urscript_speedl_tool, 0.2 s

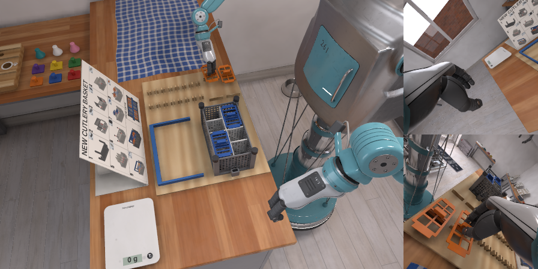R -9 956 982, 1 100 0, 20 0 -98, 6, tips 15 34 125, 22 55 126, 4 57 125. L 155 634 239, 0 100 0, 95 0 33, 40, tips 15 -19 124, 21 -74 125, 4 -74 125. Base. Camera 1027, -4 83 56, 100 5 0

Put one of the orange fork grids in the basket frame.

speedl(in_tool([-0.010, 0.082, -0.201, 0.00, 0.00, 0.00]), a=5) # right
rq_move(255) # right
set_thumb([0.000, 0.000, 0.000]) # right
set_index([0.000, 0.000, 0.000]) # right
set_middle([0.000, 0.000, 0.000]) # right
speedl(in_tool([0.000, 0.000, 0.000, 0.00, 0.00, 0.00]), a=5) # left
rq_move(149) # left
set_thumb([0.000, 0.000, 0.000]) # left
set_index([0.000, 0.000, 0.000]) # left
set_middle([0.000, 0.000, 0.000]) # left
set_base([0.000, 0.000, 0.00])
